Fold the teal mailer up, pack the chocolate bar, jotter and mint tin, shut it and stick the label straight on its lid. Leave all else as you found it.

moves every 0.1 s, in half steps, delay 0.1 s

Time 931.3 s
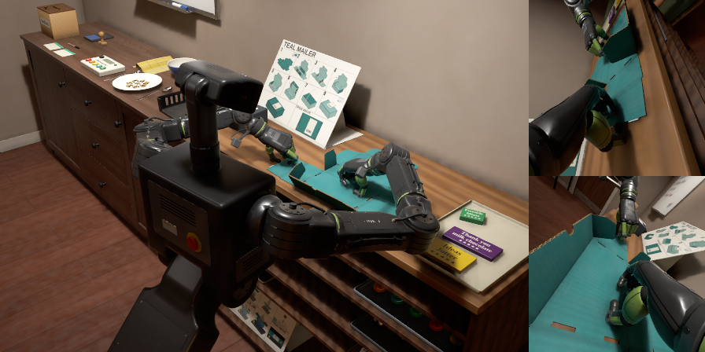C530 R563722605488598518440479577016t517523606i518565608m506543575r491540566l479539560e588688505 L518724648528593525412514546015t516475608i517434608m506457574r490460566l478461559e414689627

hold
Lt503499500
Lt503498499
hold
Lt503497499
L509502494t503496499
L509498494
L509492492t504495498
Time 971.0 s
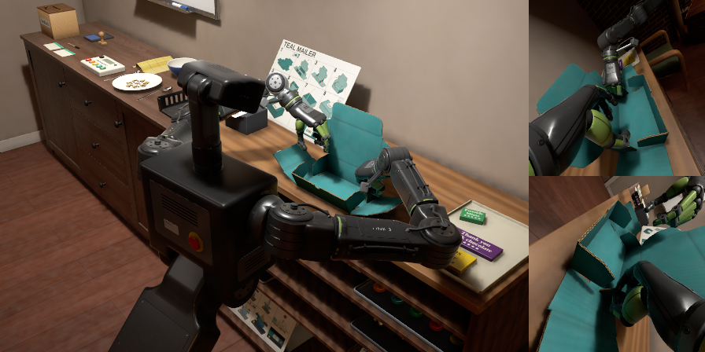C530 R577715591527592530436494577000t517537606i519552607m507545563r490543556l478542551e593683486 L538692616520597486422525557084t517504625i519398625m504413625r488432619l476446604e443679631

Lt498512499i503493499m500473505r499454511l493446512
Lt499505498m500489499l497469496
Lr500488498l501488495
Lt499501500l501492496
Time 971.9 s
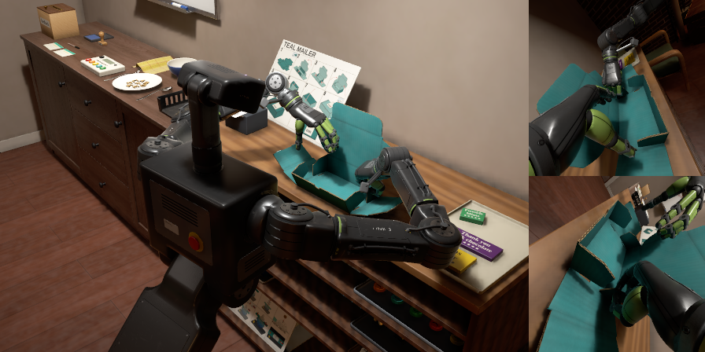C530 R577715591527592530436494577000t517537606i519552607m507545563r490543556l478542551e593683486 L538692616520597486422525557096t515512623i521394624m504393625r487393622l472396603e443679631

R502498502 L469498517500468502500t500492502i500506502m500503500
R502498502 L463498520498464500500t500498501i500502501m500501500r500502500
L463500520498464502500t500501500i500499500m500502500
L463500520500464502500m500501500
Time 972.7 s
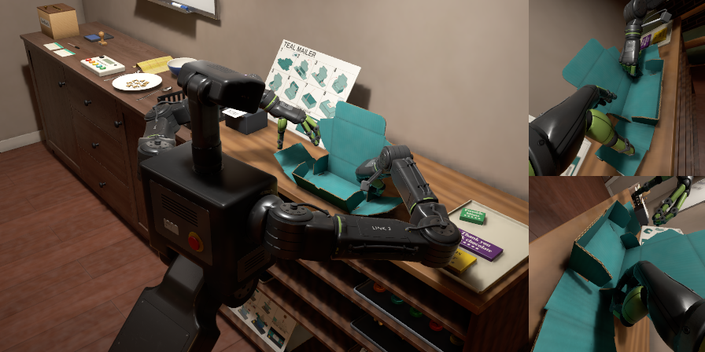C530 R578715591527592529436494577000t518537606i519551607m507545563r490543556l478542551e593683487 L523692625522598497403522508096t515510624i521397625m504396625r487396622l473400605e419677630

L466498521500464502500
L466498521498464502500e461482492
L465498520498462502500e470486492
L465498520500462502500e472492492
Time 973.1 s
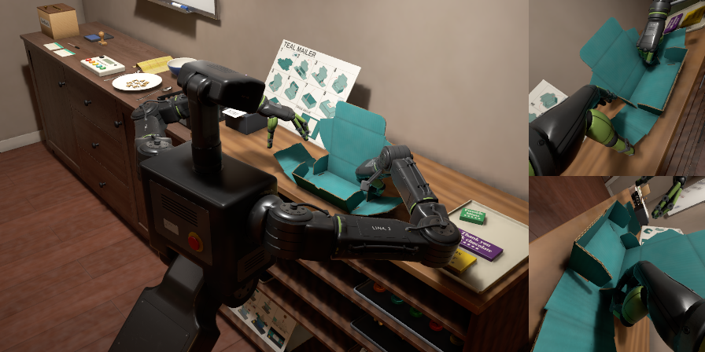C530 R578715591527592529436494577000t518537606i519551607m507545563r490543556l478542551e593683487 L517692630521598502404521483096t515510624i521397625m504396625r487396622l473400605e410674628

L465498520501464504500
L466498521501464504500
L468502521500464502500
L467512519500464502500
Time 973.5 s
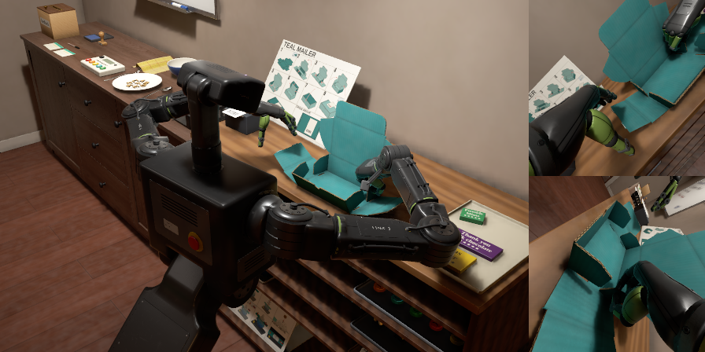C530 R578715591527592529436494577000t518537606i519551607m507545563r490543556l478542551e593683487 L508693636517598508413519454096t515510624i521397625m504396625r487396622l473400605e405673627

L469528519500466502500
L478554513500476502500
L491574504500490502500
L498584500
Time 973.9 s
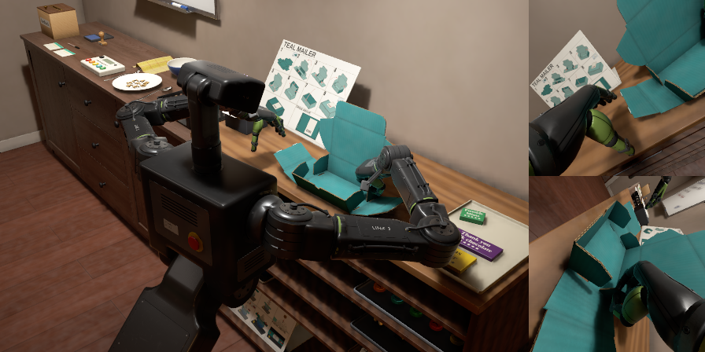C530 R578715591527592529436494577000t518537606i519551607m507545563r490543556l478542551e593683487 L503704639514598511423518439096t515510624i521397625m504396625r487396622l473400605e402676625

L503578495500500500500t500501500i500499500m500499500r500499500
L521544473503500495500
L539506453507500492500m501500500
L541476451507496492500m500501500e551500518
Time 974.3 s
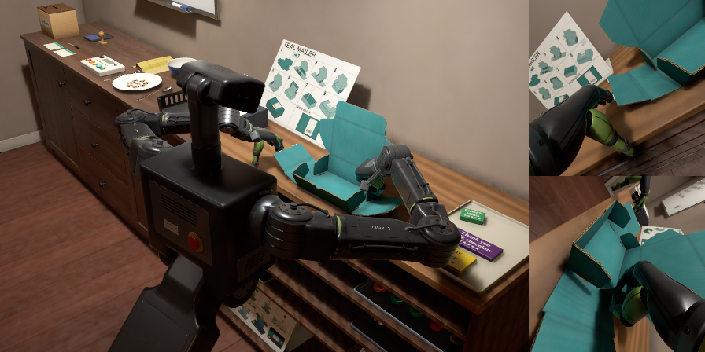C530 R578715591527592529436494577000t518537606i519551607m507545563r490543556l478542551e593683487 L507715635517598513424522439096t515511623i519397625m504395625r487395622l473400605e404681626

R499502496500500500500 L534460458505494495500t500499500i502499500r500501500e551492518
R498502498 L529454463505494497500i503499500
L529454463505494495500
R496508499 L532462459507492494500
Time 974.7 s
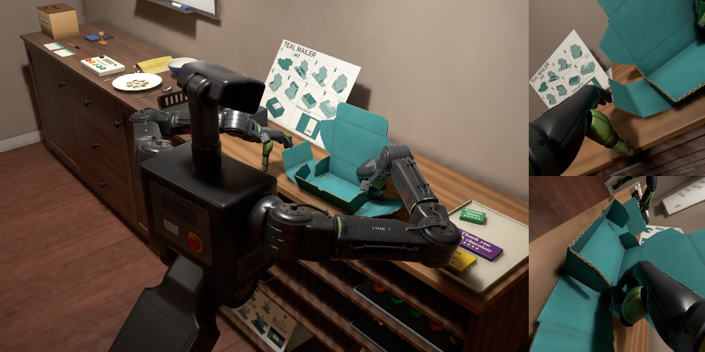C530 R578715591527592529437494577000t518537606i519551607m507545563r490543556l478542551e593683487 L514705627521596518429527435096t515510624i521395625m504396625r487396622l473400605e415680629

R495512497 L537470453509492492500
R497516496 L541480453509494492500i501501500
R497518496 L542486455507496494500i501502500
R497520496 L540492457505496497500i501501500
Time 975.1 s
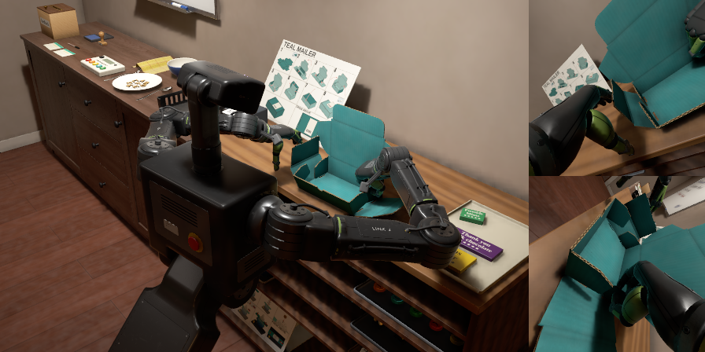C530 R578716591528591530437494577000t518537605i519552607m507545563r490543556l478542551e593683486 L523701617525594525434535434096t515510624i521397625m504396625r487396622l473400605e432681631

R497526496 L538500459504496497500t500498501i501503501m500503500r500503500l499499500e576500494
R497528496 L538510468e560504494
R497528496t501516491 L534518479500502500500t500496501i500505501m500504500r500503500l499500500e542508493
L531526490498508502500t500494501m500500501r500502500
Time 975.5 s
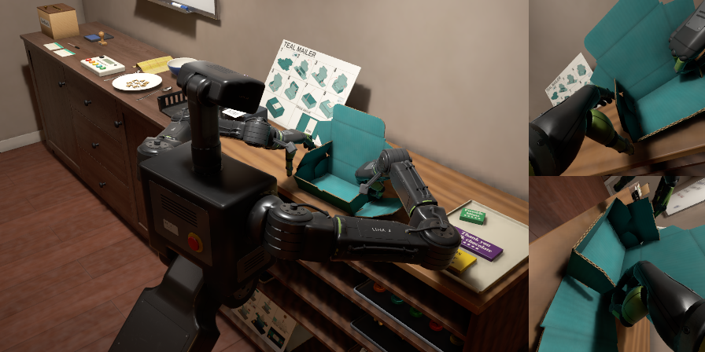C530 R577716591528591530437494577000t518537605i519551607m507546562r490543556l478542551e593684486 L531702611526593527436537433095t515508624i521398625m504399625r487399622l472400605e445682630

L524526499497512505500t500491502i500505501m500500501r500505500l500503502
L515520503495510505500
Lt500492501i501504501m500502500
Lt500493501
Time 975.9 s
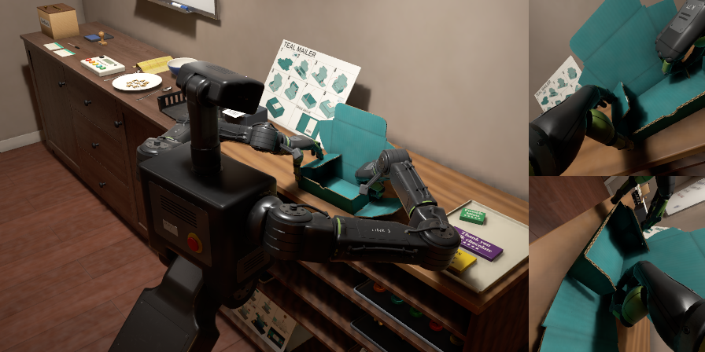C530 R577716591528591530437494577000t518537605i519551607m506546562r490543556l478542551e593684486 L534705609526594524431535436085t515501626i520403626m504399626r487403622l472404607e445683630

Lt501493501i501503501
Lt501495500r500501500l500499500
Lt501498500
Li501502500
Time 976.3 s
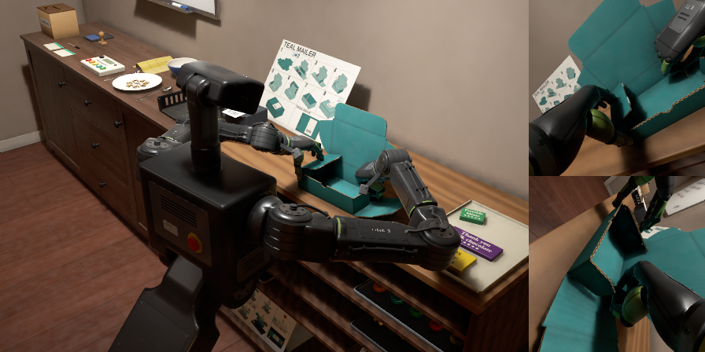C530 R577716591528591530437494577000t518537605i519551607m506546562r490543556l478542551e593684486 L535705609526594524431535436078t515495626i520404626m504401626r487404622l472404607e445683630

L503506504
L511510502493494508500i501502500
L515514501488490513500t500498500i501503501m500501500r500501500l500501500
L512514508488488513500
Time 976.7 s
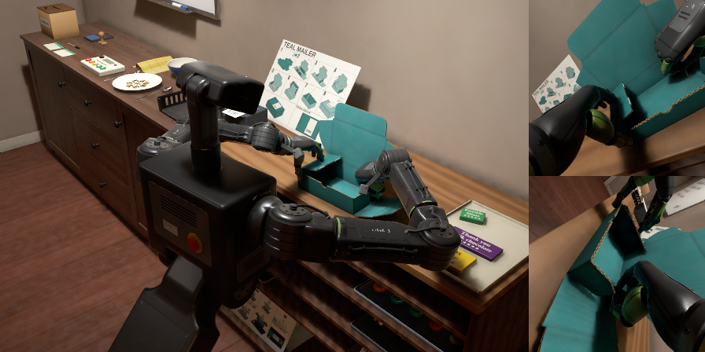C530 R577716591528591530437494577000t518537605i519551607m506546562r490543556l478542551e593684486 L536707609522595521433530433078t515496626i520406626m504401626r487405622l472404607e449683629

L505512515490486510500i501501500
L502512520488488511500t501497500m500501500
L500514520486492513500
L500516518488494513500t501496500i500501500m499502501r500502500l500501501
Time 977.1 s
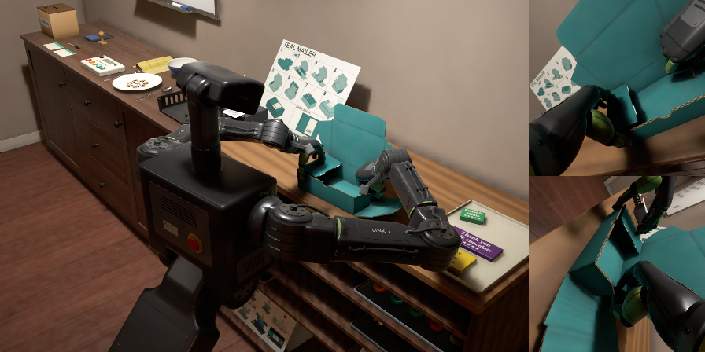C530 R578716591528591530437494577000t517537605i519551607m506546562r490543556l478542551e593684486 L537707611515597517436523426076t515496626i521408627m505402625r487405622l472405607e452682629

L499518516489494508500t500495500
L499520515491494508500i500502500m498501501r500502500l500502501
Lr500502500
Lt501494500m498501502
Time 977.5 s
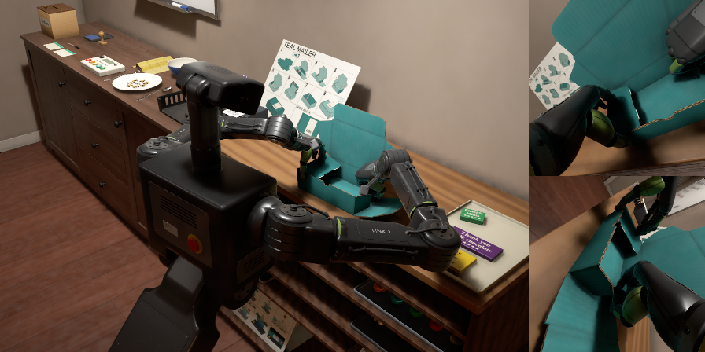C530 R578716590528591530437493577000t517537605i519551607m506546562r490543556l478542551e593684486 L537707611512598515437519424074t514496626i521410627m506404623r488408621l472407608e454682628

L497520513i500501500l500501500
Lm498502502r500501500
Lt501493500i500501500
R501502504500500500500 Lr500501500
Li500501500m498503502r500501500l500501501
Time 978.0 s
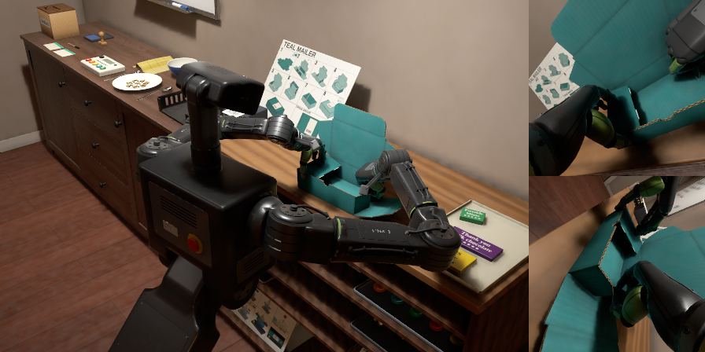C530 R578716590528591530437494577000t517537605i519551607m507546562r490543556l478542551e593684486 L537707611512598515437519424073t515495625i521411627m505403624r488409621l472408608e454682628

L496518511491498506500
Lt501494500i500502500m499505502r500502500l500502501
L495520507
R498500502
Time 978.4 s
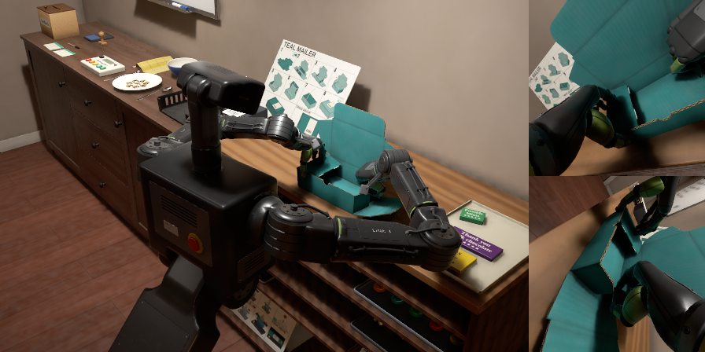C530 R578716591528591531437493577000t517537606i519551608m507546562r490543556l478542551e593684486 L537707612512598515437519424071t514494625i521412627m505403624r488410621l472409609e453682628

Lm499506502r500502500
Lt501493500
Li500501499
Rt502511494i502490493 Ll500501500
Rt501503498i501497498
Rt500499500i500501500 Lt501492500i500501500m499507502r500503500l500502500
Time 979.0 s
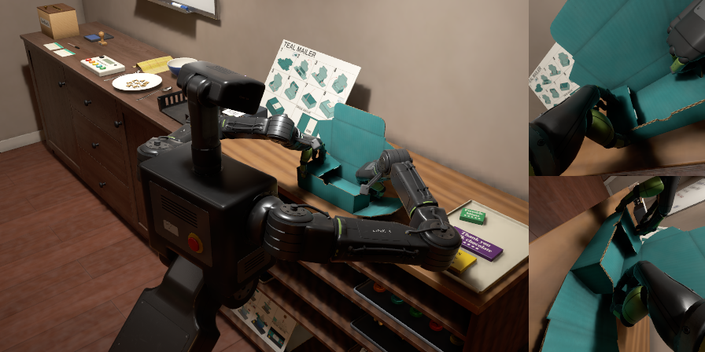C530 R578716591528591531437493577000t517537606i520551608m507546563r490543556l478542551e593684486 L537707612512598515437519424070t514494625i521414626m505403624r488410621l472411609e454682628

R498500502t500496500i499504500
Rt500494502i499507500
Rt500490499i498515500m500501504r500499502l500500503
Rt500492501i498512500m500499506r500498506l500499503
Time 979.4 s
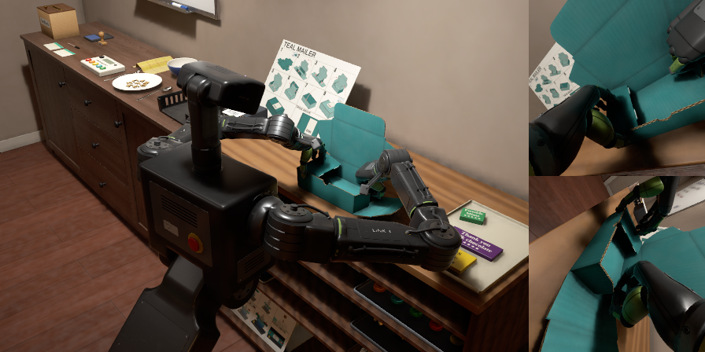C530 R578716591528591530437493577007t517531606i518560608m507546564r490543556l478542552e593684486 L537707612512598515437519424070t514494625i521414626m505403624r487411621l472412609e454682628

Rt500496500i499507500r500498504l501498506
R498496502m500498507r500498506l500499503
R496486499496500501500t500501500m500498505r500499505l500500503
R493474495m500499505l500500502
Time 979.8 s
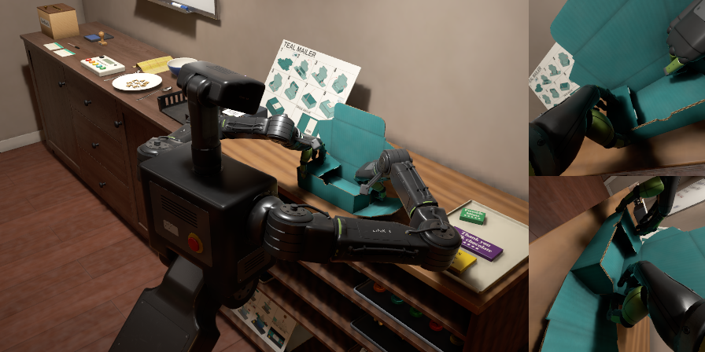C530 R578716591528591530437494577014t517527606i517567608m507544571r490540563l478540557e593683486 L537707612512598515437519424070t514494625i521415626m505403624r487411621l472412609e454682628

R493458497r500500502
R494450499498500502500i500499500l501499502
R489452496497500513500r500500501
R487458495495500524500t500501500
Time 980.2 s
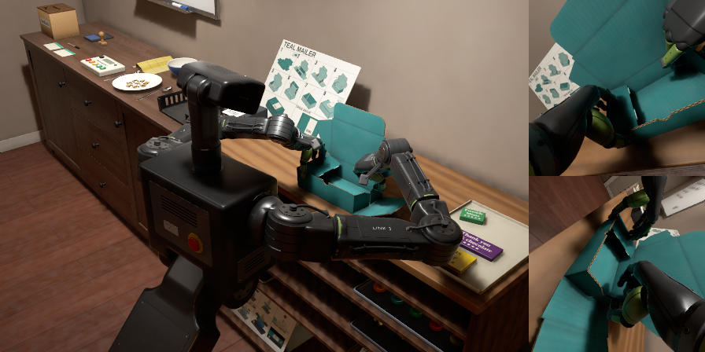C530 R575705589524593528437493577012t517527606i517566608m507543575r490540566l479539559e593679487 L537707612512598515437519424070t514494625i521415626m505403624r487411621l472412609e454682628

R485462495494502528500t500503499i500497499m500500498r500500499l500500499
R485464495494502528500t500501500i500499500m500501500r500501500l501500500
R484464493494502528500t500502499i500497499m500500499r500500499l500500499
R482462493494502530500t500499500i500500501m500500501r500500501l500500501
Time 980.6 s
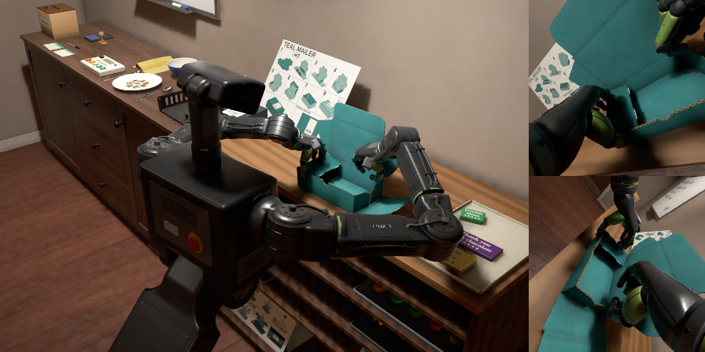C530 R572698587506597524440484578010t517529606i518565607m507543574r490540566l479539559e593678488 L537707612512598515437519424070t514494625i521415626m505403624r487411621l472412609e454682628

R483464495494502530500t500502499i500498499m500500499r500500499l500500499
R485468497495502526500t500500501i500501501m500500501r500500501l500500501
R491482498497500515500i500501500
hold
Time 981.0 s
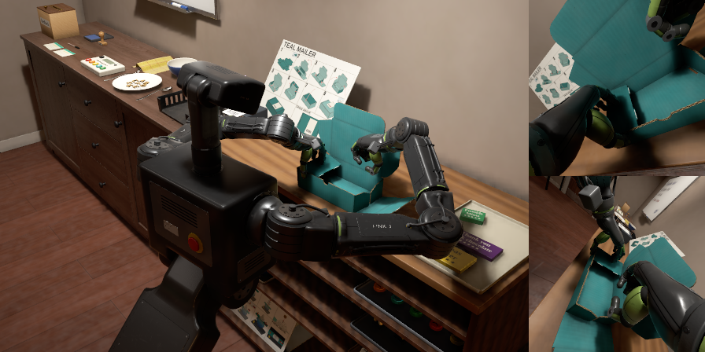C530 R568691585486597520445475580009t517530606i518564608m507543574r490540566l478539560e593678489 L537707612512598515437519424070t514493625i521415626m505403624r487411621l472412609e454682628

hold
R498500502
Ri500500501
Rt501496505i499505507m499500505r500500501
Rt501486514i499518516m499505523r500499515l501498506
Rt500471517i501532515m498528543r498512540l501502528
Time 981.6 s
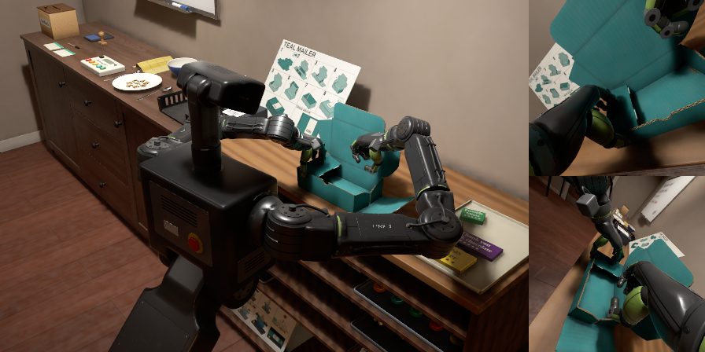C530 R568691585486597520445475580019t518524613i516573617m507543583r490539571l479538561e593678489 L537707612512598515437519424070t514493625i521415626m505403624r487411621l472412609e454682628

Rt498466511i503530508m497551543r497545552l497527546
Rt498474502i504517501m496554524r497559537l492556537
Rt498487498i503507499m501530506r500551512l492555514
Ri502504499m501516499l498533497
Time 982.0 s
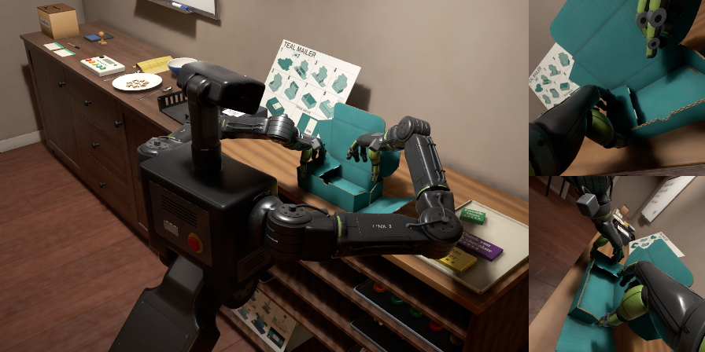C530 R568691585486597520445475580094t516491624i520602625m502596626r487589624l473579610e593678489 L537707612512598515437519424070t514493625i521415626m505403624r487411621l472412609e454682628

Rr500511498l500514495
Rt500499500l501508496
Rl500505497
R505500497t500513501i500493501m500491500r500491500l500493504
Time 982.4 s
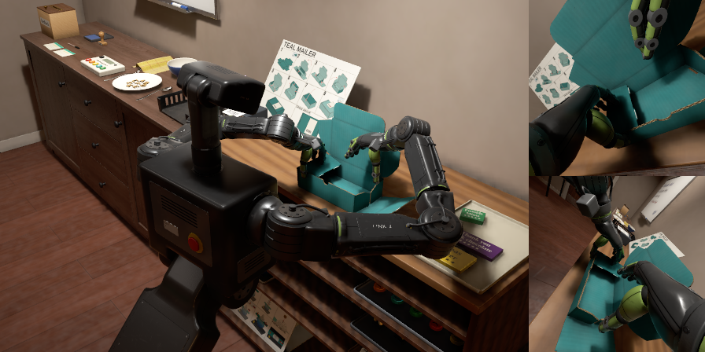C530 R568691585486597520445475580096t515488623i521606624m504606625r487606622l472602603e593678489 L537707612512598515437519424070t514493625i521415626m505403624r487411621l472412609e454682628

R519500482500500498500t500511501i500488501m500487500r500488500l500490505e503492477
R532500469499498496500t500513500i500486500m500488500r500488500l500490504
R537498462t500512500i500489500m500488500r500488500l500491502
R542498458502498498500t500513500i500488500m500488500r500488500l500487501
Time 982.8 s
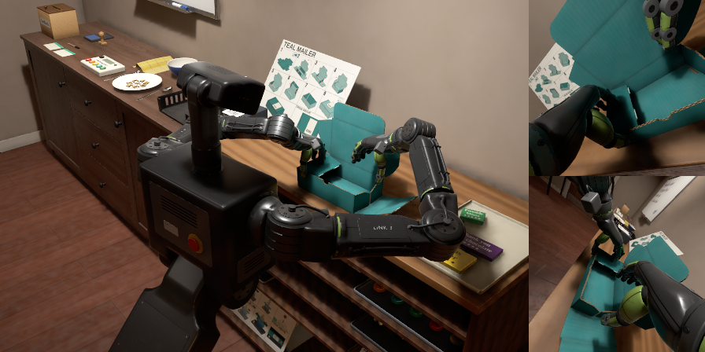C530 R573691580488597520444477579075t515502624i521591625m504593625r487593622l472591608e594677483 L537707612512598515437519424070t514493625i521415626m505403624r487411621l472412609e454682628

R558500445501496496500t500514500i500487500m500488500r500488500l500488500
R570498432501496494500t500510500i500488500m500488500r500488500l500494500
R573498428501496494500t500505500i500498500m500499500r500495500l500499500
R573498428501496494500t500498500i500499500m500499500l500498500
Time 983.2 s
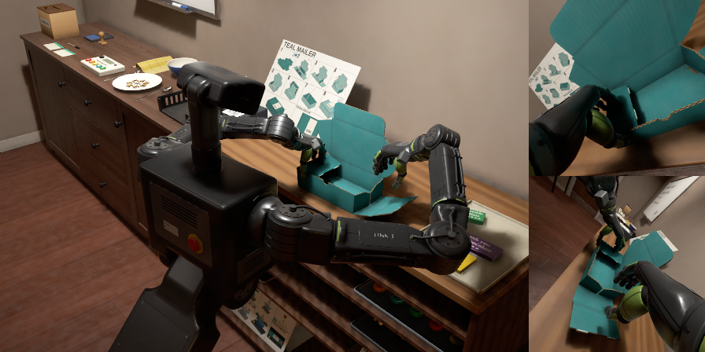C530 R589691565491597522441477577044t515518624i521576625m504577625r487577622l472579609e593678471 L538707612512598515437519424070t514493625i521415626m505403624r487411621l472412609e454682628

R574496432501496494500t500503500i500497500m500498500r500498500e495488458
R567504437499496494500t501514498i500490499m500493499
R553524450499496494500t500501500i500499500m501500500
R534544468497496495500t500498500i500502500m500499500
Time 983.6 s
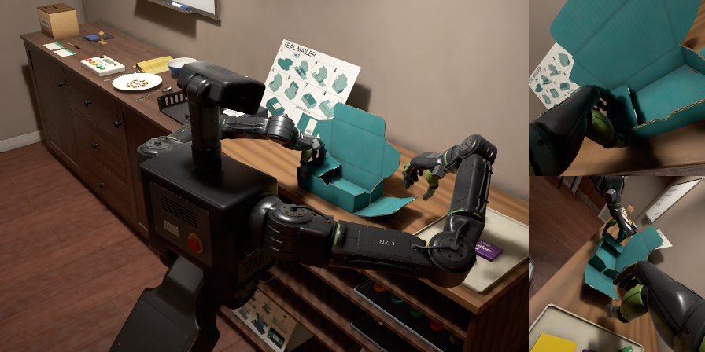C530 R602692552494597522438479575033t516525624i521571625m504574625r487575622l472577609e592677462 L538707612512598515437519424070t514493625i521415626m505403624r487411621l472412609e453682628

R516562488495498495500
R500572502493500495500i500501500
R493576508493500495500
R489566515500500498500
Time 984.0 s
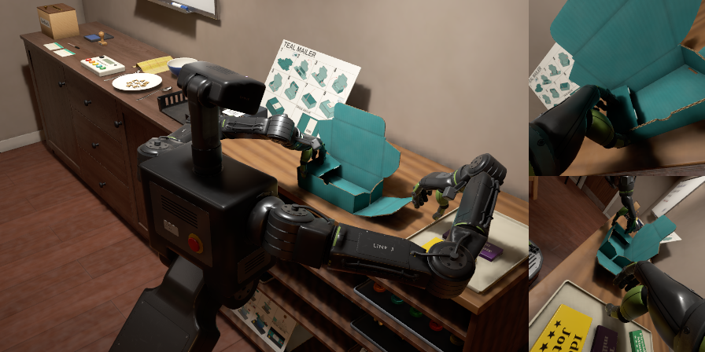C530 R605706549497598519436484575040t515520624i521575625m504574625r487575622l472577609e591681460 L538707612512598515437519424070t514493625i521415626m505403624r487411621l472412609e453682628

R469534535512500510500
R453500551522500518500e499514504
R457474550523500520500
R462460545520500516500
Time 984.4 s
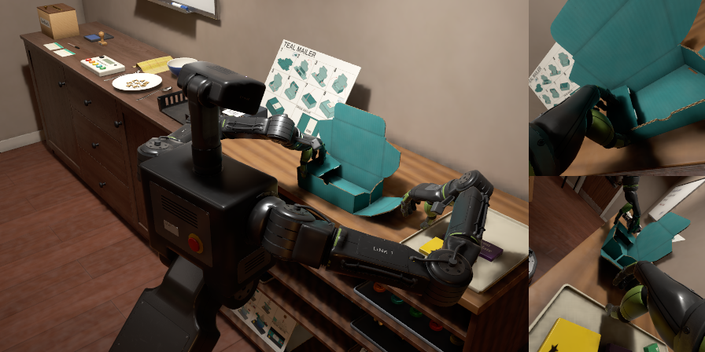C530 R598711556489595529438471573039t515520624i521575625m504573625r487575622l472577609e591685461 L538707612512598515437519424070t514493625i521415626m505403624r487412621l472412609e453682628

R464460544515500513500
R464464544510500508500m500501501
R463466547505500505500 Lt501492500i500501500m499508502r500503500
R463468549502500502500m501501500
